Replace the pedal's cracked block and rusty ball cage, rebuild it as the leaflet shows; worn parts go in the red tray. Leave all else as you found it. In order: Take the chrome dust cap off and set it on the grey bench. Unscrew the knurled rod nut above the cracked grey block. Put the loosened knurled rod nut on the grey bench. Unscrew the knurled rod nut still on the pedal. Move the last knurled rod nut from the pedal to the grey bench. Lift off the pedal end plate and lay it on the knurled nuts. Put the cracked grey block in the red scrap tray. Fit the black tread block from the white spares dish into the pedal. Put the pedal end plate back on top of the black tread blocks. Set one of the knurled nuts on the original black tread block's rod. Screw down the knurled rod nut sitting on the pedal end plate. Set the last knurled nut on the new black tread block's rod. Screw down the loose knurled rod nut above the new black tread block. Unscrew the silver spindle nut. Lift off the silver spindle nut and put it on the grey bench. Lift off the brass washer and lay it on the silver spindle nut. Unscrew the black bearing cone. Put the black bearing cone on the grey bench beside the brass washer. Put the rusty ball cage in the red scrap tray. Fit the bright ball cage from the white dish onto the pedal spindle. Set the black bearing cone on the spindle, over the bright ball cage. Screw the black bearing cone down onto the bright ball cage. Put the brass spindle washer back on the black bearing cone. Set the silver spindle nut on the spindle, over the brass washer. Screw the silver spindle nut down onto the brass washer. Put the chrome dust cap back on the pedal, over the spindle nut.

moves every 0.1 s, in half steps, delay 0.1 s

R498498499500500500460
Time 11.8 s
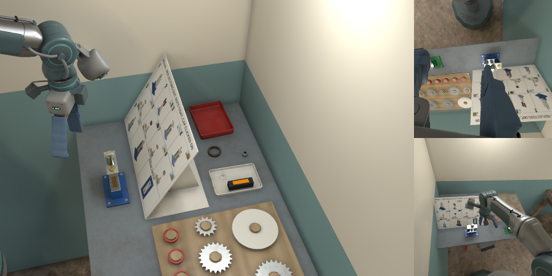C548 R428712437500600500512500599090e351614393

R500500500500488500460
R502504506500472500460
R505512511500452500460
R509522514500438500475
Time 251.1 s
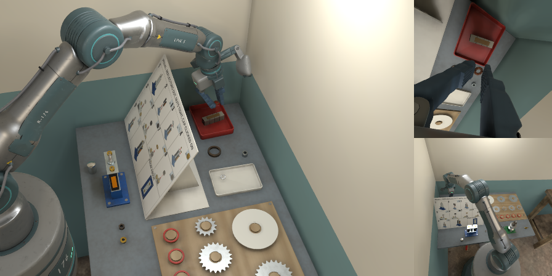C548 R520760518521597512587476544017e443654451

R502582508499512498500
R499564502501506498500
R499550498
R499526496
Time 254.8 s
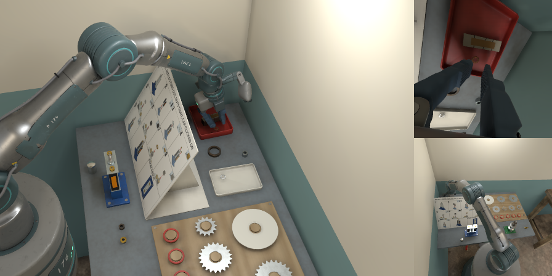C548 R522777516519596520590475536022e451661449

R502488403551486528500
R502494399555484529500
R502500397559484530500
R502506397560484532500
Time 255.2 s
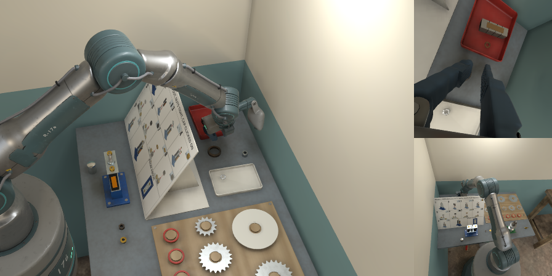C548 R523776497497585552590480538022e462660429

R501508401556484531500
R501512414548486527500
R497514430540490521500
R497518449530492516500
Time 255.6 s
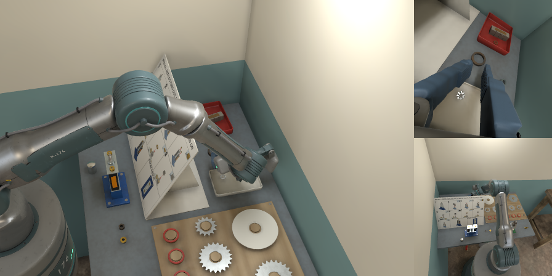C548 R524778478476559577590484540022e475674412

R496516466520494511500
R497508482
hold
hold
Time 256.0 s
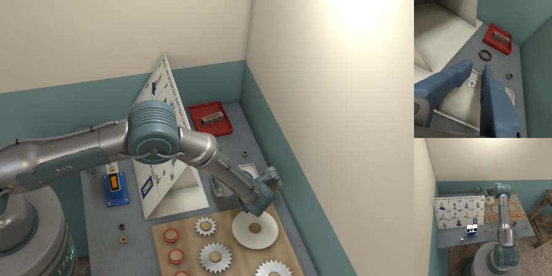C548 R524781472470548583590485541022e478681408

hold
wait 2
R500498500
hold
R498498499
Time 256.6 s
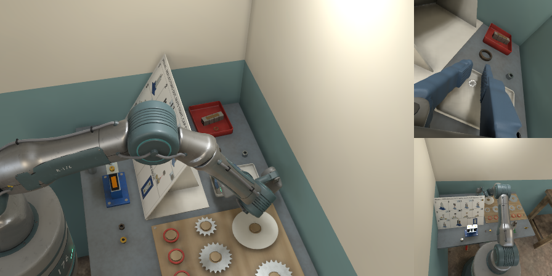C548 R524781472470548582590485541022e478681408

hold
R498498499
hold
R498504499500494500500
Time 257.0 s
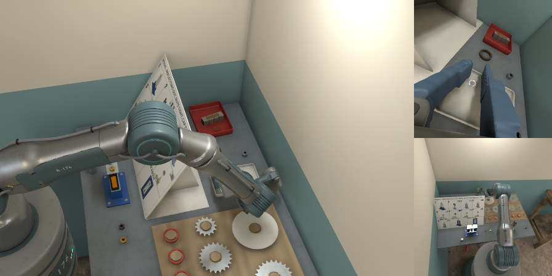C548 R524781472470548582590485541022e478682408

R495512497500486500500
R494520495500486500500
R495520497500490500500
R497516497
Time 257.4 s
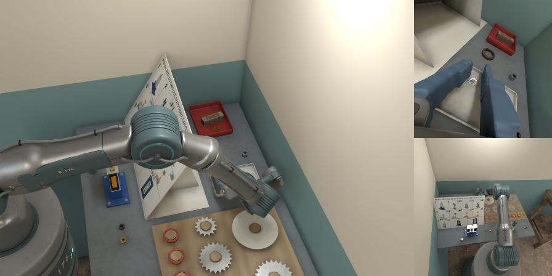C548 R524784472465548580587485547022e480686409

R498512499
R498506499
hold
hold
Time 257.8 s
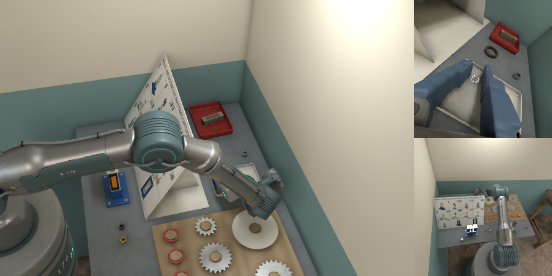C548 R524786472463548579586485549022e480689409

R498500499502500499500
R497496497
R497498497
R497502497
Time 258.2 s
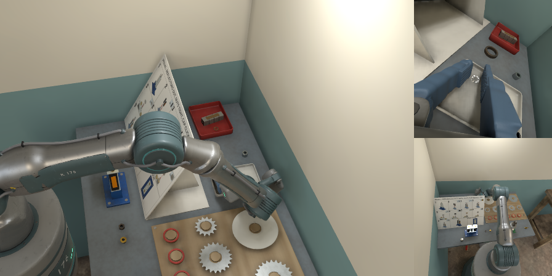C548 R524786472463547580586485549022e480690409

hold
R498502499499500498494
hold
hold
hold
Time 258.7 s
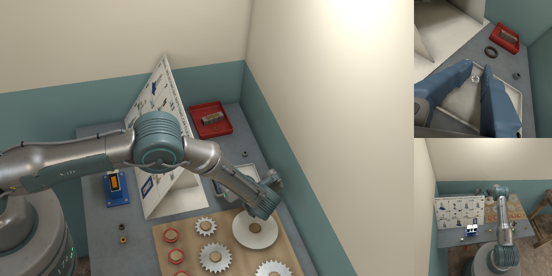C548 R524786472463548580586485549020e480690409

hold
hold
R498496499
R498494499
R499488498
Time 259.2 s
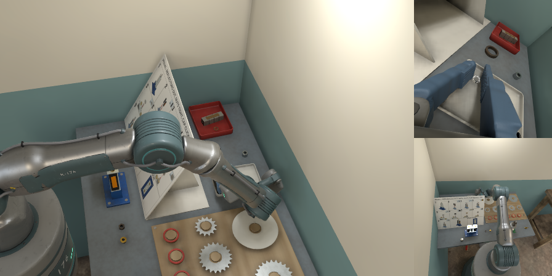C548 R524786472463548580586485549016e480689409

R498484499
R497476497
R498474499
R499478498
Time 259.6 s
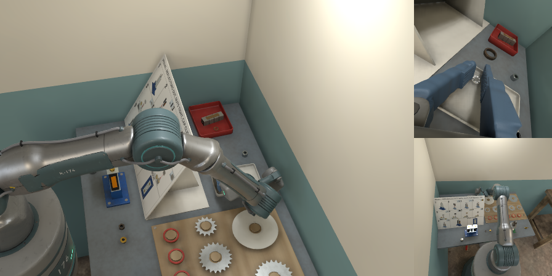C548 R524783472463548580586485549016e480686409

R498490499
hold
hold
hold
hold
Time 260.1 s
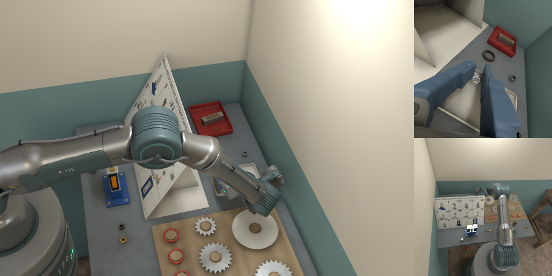C548 R524782472463548580586485549016e479686409

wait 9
R494478481
R492462461
R501454429500502500500
R511464407500504500500
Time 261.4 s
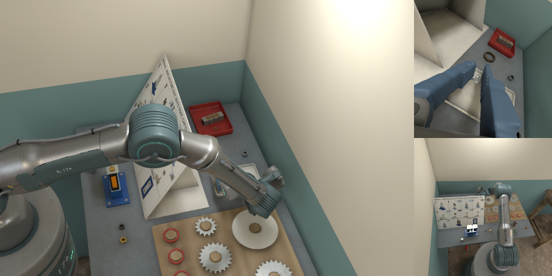C548 R523777467463548580586484549016e479682407

R523474390501506502500
R527480389500506500500
R526484400500504500500
R521486412500504500500
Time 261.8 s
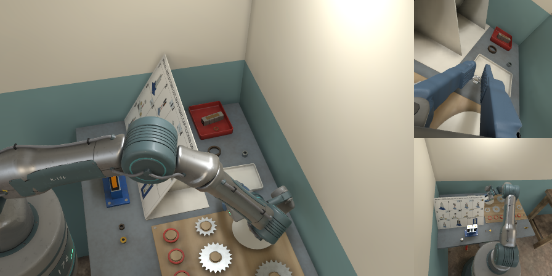C548 R529772443467548581588485545016e478679391

R517488428
R514490443500502500500
R507494469500502500500
R501496489
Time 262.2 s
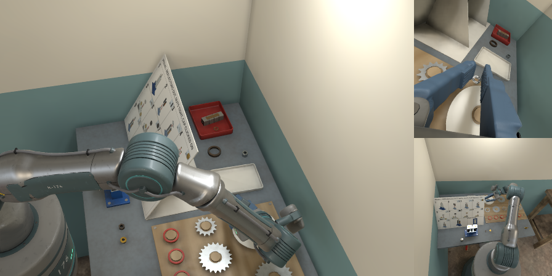C548 R533770431469548582589485543016e478681385

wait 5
R498498501
hold
hold
hold
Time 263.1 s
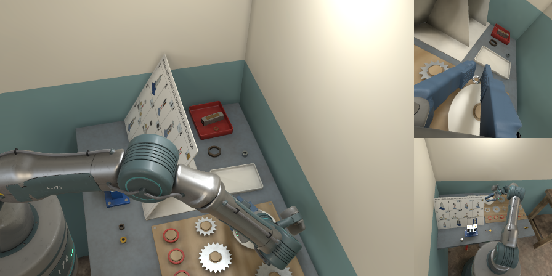C548 R533770431469548582589485543016e478681385

B497499500
B488495500
B474490500
R491494499 B461485500
B450482499
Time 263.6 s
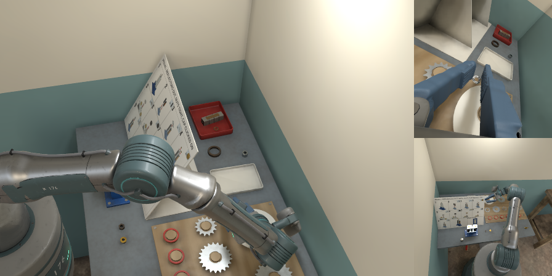C548 R526771429468548582589485543016e468681382

B444479499
B441478499
B442478500
B446480500
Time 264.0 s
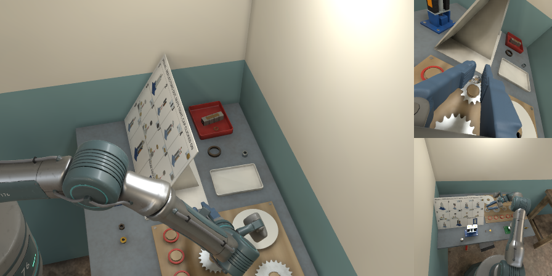C548 R502770423469548582589485543016e444681376

B454483500
B466488499
B480493499
hold
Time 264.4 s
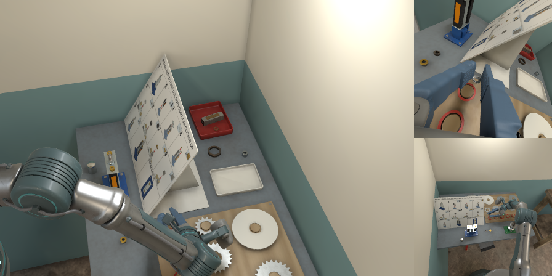C548 R485770419469548582589485543016e431682373

hold
hold
hold
hold
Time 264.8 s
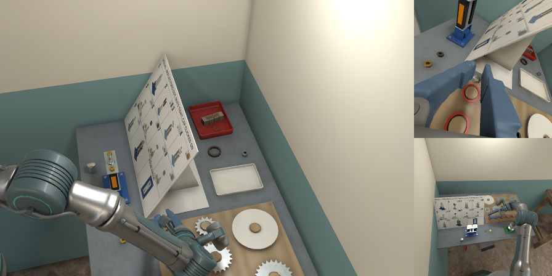C548 R484771419469548582589485542016e429682373

hold
hold
R477478501
R454458501
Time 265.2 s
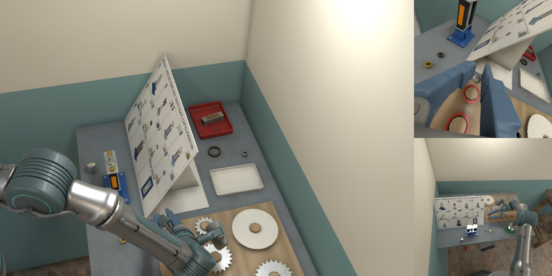C548 R484771419469548582589485542016e429681373

R434434504
R423426509
R419422521
R416424534
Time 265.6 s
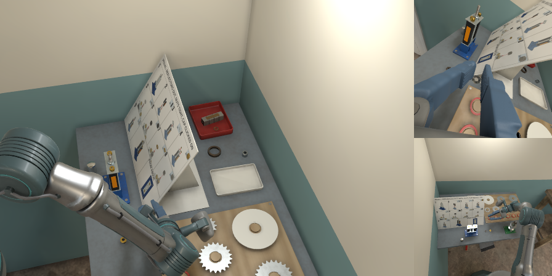C548 R472760420470548582590485542016e422665373

R422432551
R426440567
R435452583
R442460591
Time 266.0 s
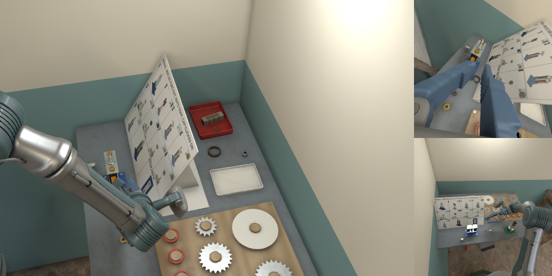C548 R455745431470548582590485542016e408644381

R449468591
R453476586500498500500
R462492572
R471506561
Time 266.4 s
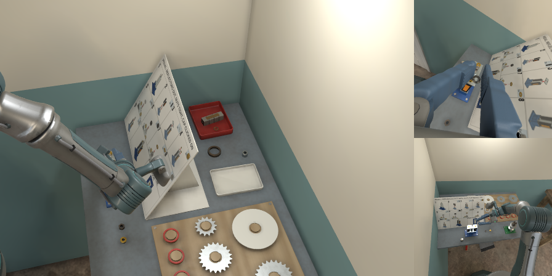C548 R446740447469548582589485543016e402639389

R482516543
R488518529
R493510512
hold
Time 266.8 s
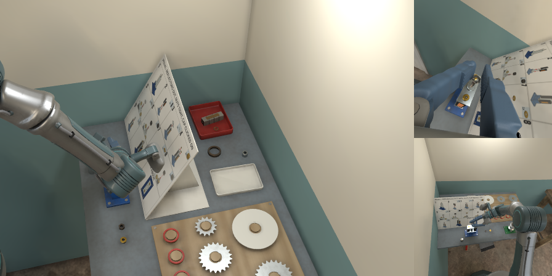C548 R441743457469548582589485543016e402639394

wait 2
R498498499
hold
R497498497
hold
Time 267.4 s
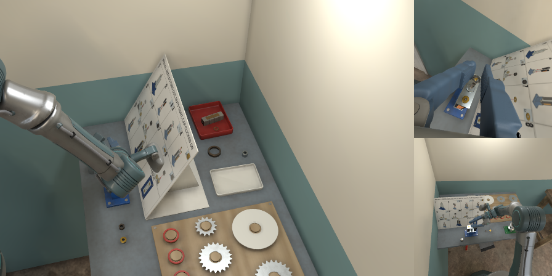C548 R441744458469548582589485543016e402640395

hold
hold
R499500496
R502504493
R502506493
